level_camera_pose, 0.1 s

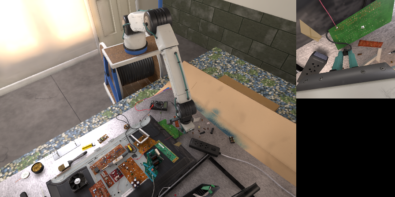R 163 904 593, 7 99 11, -42 -7 91, 17. Camera 930, -4 73 68, 100 5 0
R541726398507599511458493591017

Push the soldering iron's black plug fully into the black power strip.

R541722397509599511454495588001
